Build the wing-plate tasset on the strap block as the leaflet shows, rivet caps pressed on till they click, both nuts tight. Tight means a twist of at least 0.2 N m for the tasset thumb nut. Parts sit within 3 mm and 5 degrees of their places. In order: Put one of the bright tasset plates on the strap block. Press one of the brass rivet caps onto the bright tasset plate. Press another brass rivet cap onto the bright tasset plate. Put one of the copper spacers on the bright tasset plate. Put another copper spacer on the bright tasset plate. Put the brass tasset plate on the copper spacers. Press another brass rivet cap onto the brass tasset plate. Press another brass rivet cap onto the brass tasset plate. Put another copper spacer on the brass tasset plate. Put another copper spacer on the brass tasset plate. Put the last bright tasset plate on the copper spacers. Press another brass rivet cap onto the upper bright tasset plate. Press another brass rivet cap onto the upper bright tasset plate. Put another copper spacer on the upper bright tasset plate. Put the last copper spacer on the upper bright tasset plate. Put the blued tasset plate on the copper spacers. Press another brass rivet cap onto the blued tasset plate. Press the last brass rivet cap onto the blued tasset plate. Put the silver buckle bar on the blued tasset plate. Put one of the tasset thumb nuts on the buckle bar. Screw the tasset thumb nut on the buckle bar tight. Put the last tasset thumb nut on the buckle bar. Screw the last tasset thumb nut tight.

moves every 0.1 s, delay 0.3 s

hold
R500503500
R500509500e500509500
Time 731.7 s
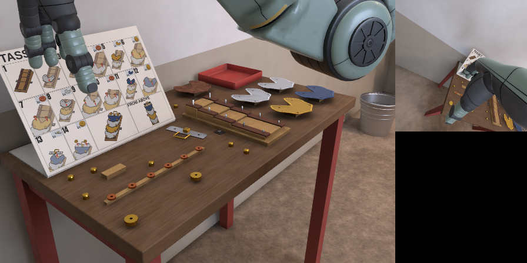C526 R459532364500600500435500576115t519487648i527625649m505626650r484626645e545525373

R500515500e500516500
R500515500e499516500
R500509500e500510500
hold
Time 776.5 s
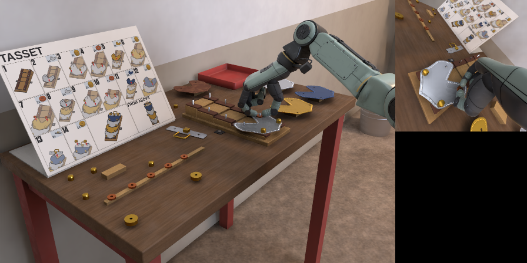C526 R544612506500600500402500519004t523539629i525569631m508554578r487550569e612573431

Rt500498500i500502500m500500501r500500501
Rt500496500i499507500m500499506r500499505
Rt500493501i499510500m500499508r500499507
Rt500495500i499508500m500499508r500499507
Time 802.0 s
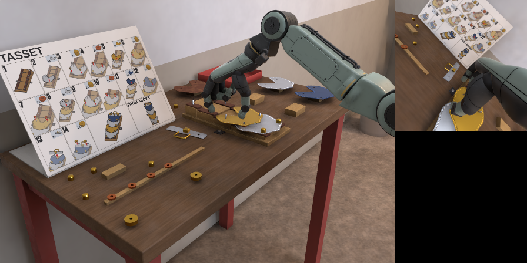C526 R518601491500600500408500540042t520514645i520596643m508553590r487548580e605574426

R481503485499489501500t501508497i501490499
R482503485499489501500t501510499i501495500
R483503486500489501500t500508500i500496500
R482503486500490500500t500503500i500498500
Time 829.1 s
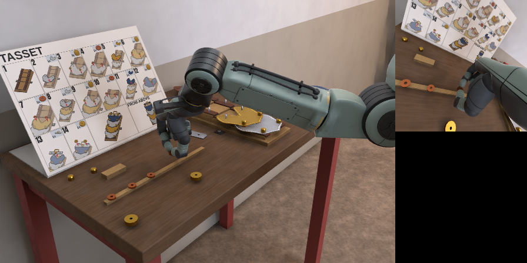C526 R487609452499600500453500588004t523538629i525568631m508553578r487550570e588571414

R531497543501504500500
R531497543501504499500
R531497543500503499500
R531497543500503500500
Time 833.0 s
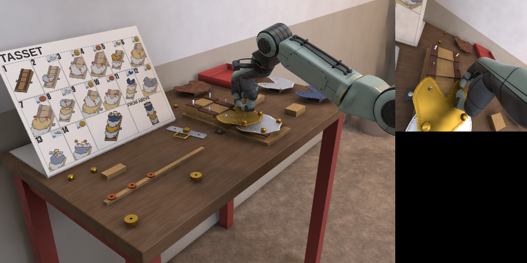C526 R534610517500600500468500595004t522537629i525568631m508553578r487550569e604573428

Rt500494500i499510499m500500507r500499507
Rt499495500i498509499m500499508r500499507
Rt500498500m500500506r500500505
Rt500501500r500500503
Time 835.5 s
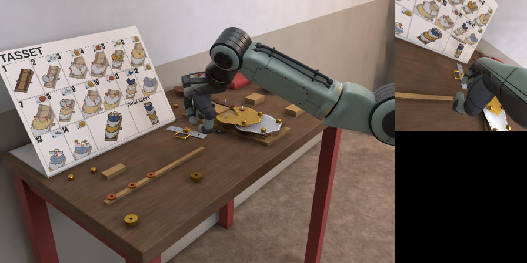C526 R498604467501600501458500591015t522532629i523580630m508552589r487549579e592572417

R471501459499497500500
R473502464500497500500
R478504470
R485506479499499501500
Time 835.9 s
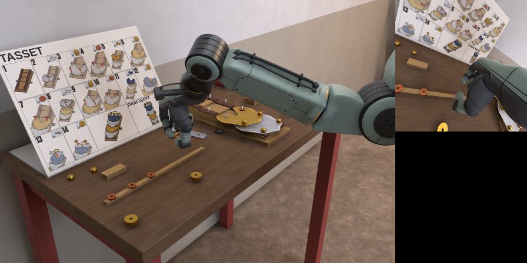C526 R486604451500600500455500589015t522532629i523580630m508552589r487549579e585569414

R493507490499499501500
R498506498
R500503500
hold
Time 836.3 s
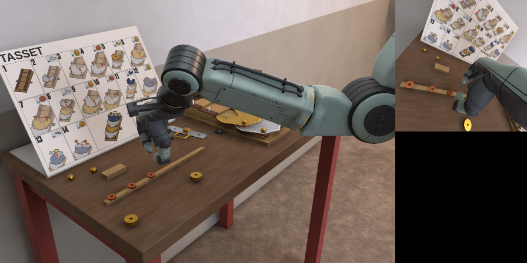C526 R475607437500600500452500588015t522532629i523580630m508552589r487549579e578566410

hold
R498506499
R497512498
R497516498
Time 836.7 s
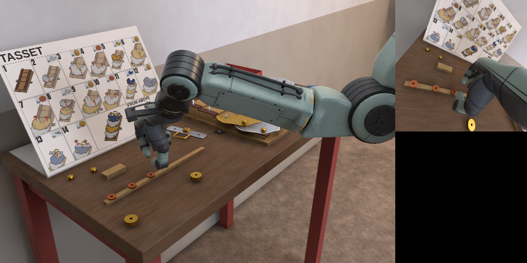C526 R475608436500600500452500588015t522532629i523580630m508552589r487549579e578566410

R498518499t500501500i500498500
R499515500t500505500i500495500
R500509500
Ri501495500
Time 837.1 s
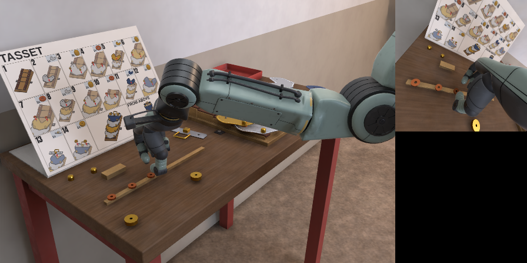C526 R474614436500600500452500588015t522532629i523580630m508552589r487549579e578566409

R501501500t500502500i501495500
Ri501495500
R500500500t500502500i500495500
Rt500503500i500495500
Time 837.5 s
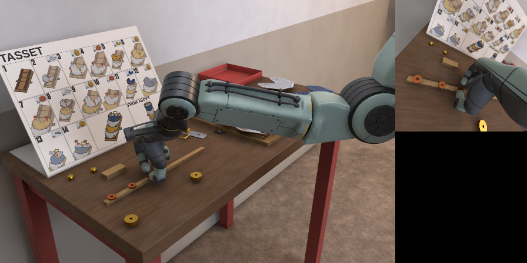C526 R474617436500600500452500588007t522537629i524574631m508552589r487549579e578566409

Rt500499500i500499500
Rt500501499i500498499r500500499
Rt501503498i501497498m500500496r500500496
hold
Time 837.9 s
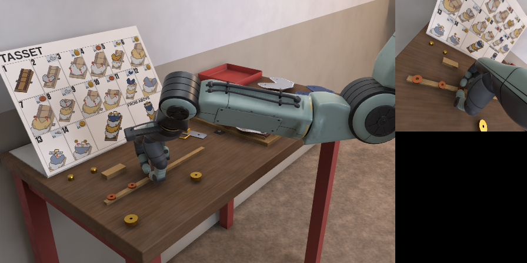C526 R474617436500600500452500588003t522539629i524569631m508552589r487549579e578566409

Rt501504498i501496498m500500496r500500496
R500499500m500500496r500500497
R501493502m500500496r500500497
R504487506t500504499m500500496r500501497
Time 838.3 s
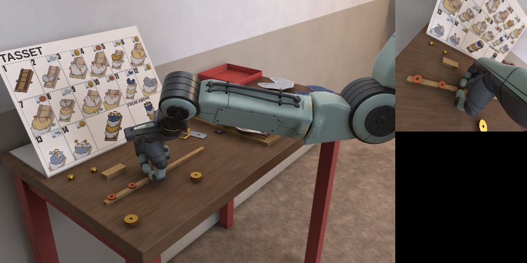C526 R474617436500600500452500588003t522539629i525569631m508552586r487549576e578566409

R514485519500501500500
R523486533500502500500m500501497r500501498
R529489541500503500500
R531492544500503500500r500501498
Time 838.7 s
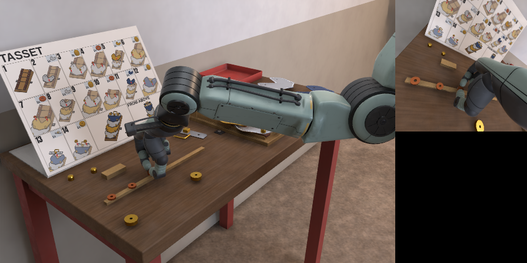C526 R475613438500600500452500588003t523539629i525569631m508552580r487549572e580567411

R531494545500504499500
R531495544500504499500
R532495544501504500500
R531494544501504500500
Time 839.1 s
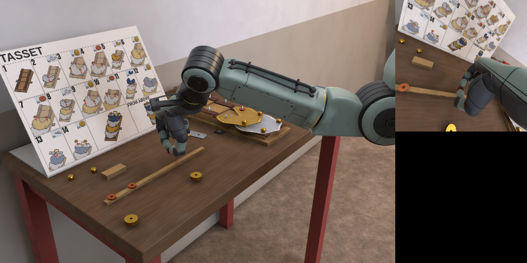C526 R486609454499600500455500589003t522539629i525569631m508553578r487550570e587570414

R531494544501504499500
R531494544500504499500
R531494544500504500500
R530495543501504500500
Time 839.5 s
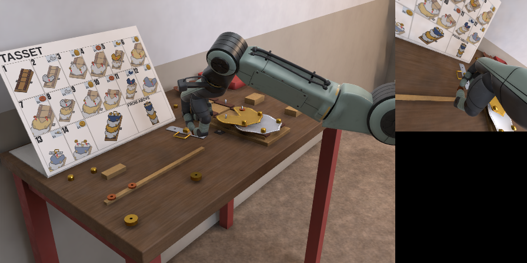C526 R501607473499600499460500592003t522539629i525569631m508553578r487551569e595572419

R526497537
R521500529501502499500
R513504518
R505506508
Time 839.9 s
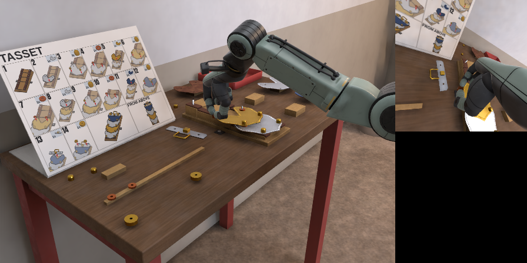C526 R514604493500600499466500594003t522539629i525569631m508553578r487551569e599573423

R502505502
hold
hold
hold
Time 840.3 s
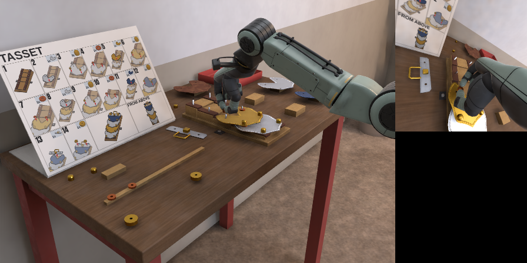C526 R521606502500600500467500595004t522539629i525569631m508553578r487551569e600573425

R500501500
R500503499
R500504499500500501500
R500503500
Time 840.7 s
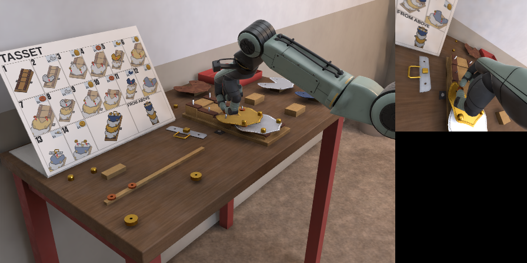C526 R521606502500600500467500595004t522539629i525569631m508553578r487551569e601573425

R500503501
R500503500
hold
hold
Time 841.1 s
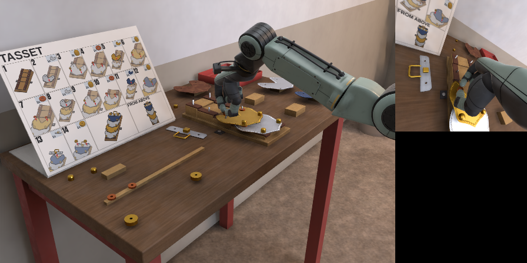C526 R521607501500600500467500595004t522539629i525569631m508553578r487551569e601573424

hold
R500502500
R500504500
R500505500
R500504500
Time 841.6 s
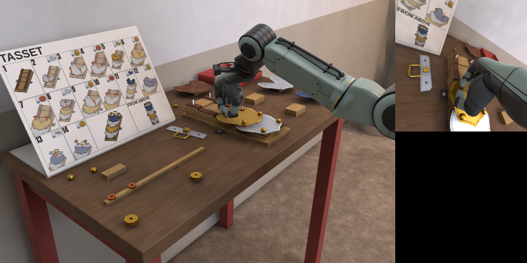C526 R521608501500600500467500595004t522539629i525569631m508553578r487551569e601573424

R500502500
hold
hold
Rt500502499i500498499
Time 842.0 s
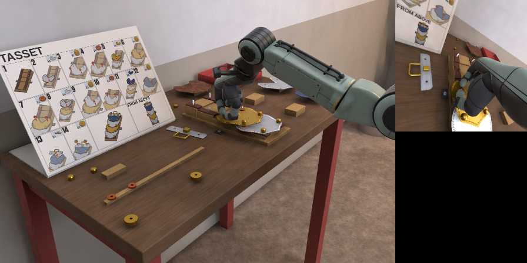C526 R521610501500600500467500595004t522539629i525569631m508553578r487551569e602573424

Rt499500500i500499500
Rt500499500i500501500
hold
Rt501498500i500502500
Rt500496500i499507500m500499505r500499505
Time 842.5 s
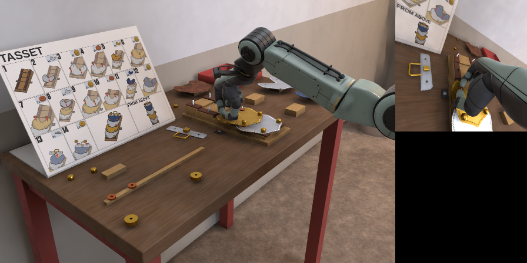C526 R521610501500600500467500595004t522539629i525569631m508553578r487551569e602573424

Rt500493500i499509500m500500507r500499506
Rt500495500i499508500m500499508r500499507
Rt500498500m499500506r500499506
Rt500501500
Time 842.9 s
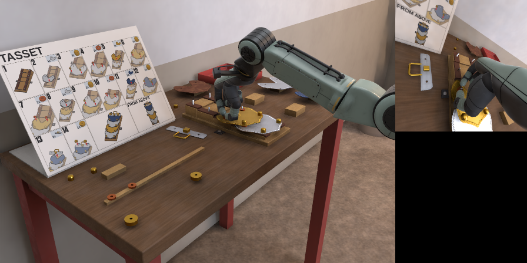C526 R521610501500600500467500595009t522535629i524574631m508552581r487550572e602573424

R500498500m500500502
R500493500
R500485500m500500501r500500501
R500478500
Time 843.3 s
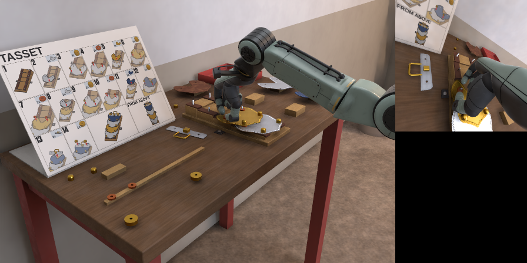C526 R521610501500600500467500595015t522532629i523580631m508552588r487549579e602573424

R500477500
R500483500
R500490500
hold
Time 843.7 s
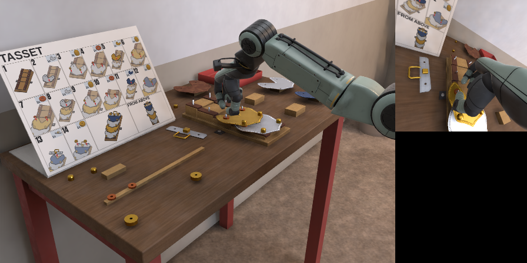C526 R521603501499600500468499595014t522533629i523580631m508552589r487549580e600573425

hold
hold
B504500500
B515500500
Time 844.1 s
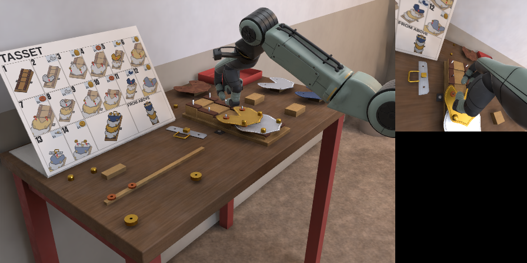C526 R521599501499600500467500595014t522533629i523580631m508552589r487549580e599572426

B528500500
B539500500
B544500501
B541500501
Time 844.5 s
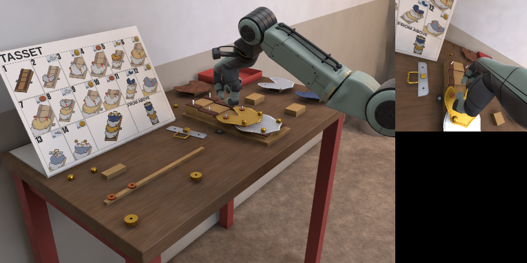C526 R519598503499600501467499595014t522533629i523580631m508552589r487549580e598572428

B532500500
R502497498500500500500 B518500500
hold
R502498498
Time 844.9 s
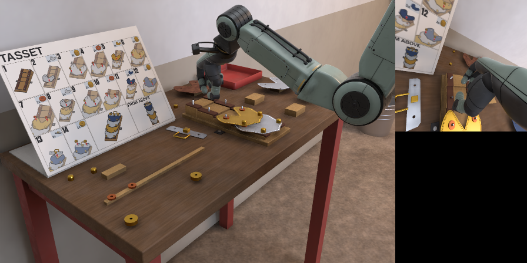C526 R507599517500600500467500594014t522533629i523580631m508552589r487549580e586572441

hold
hold
hold
hold
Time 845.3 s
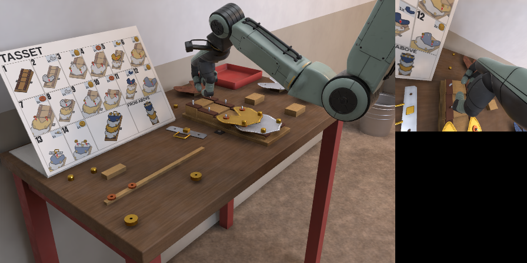C526 R505599520500600500467500594014t522533629i523580631m508552589r487549580e583572445

hold
hold
Rt500497504i499505506m500500505
Rt500485515i500519517m499502524
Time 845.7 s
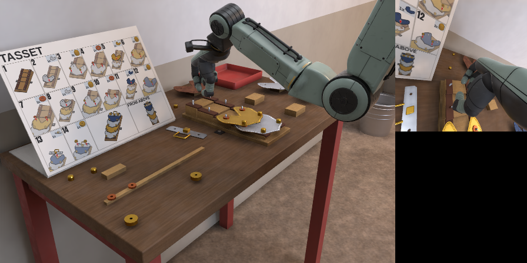C526 R504599520500600500467500594014t522533629i523580631m508552589r487549580e583572445

Rt501469519i501535518m498526548
Rt499463513i504536509m500565551
Rt499471504i506520502m501561533
Rt497485499i506506500m502544509
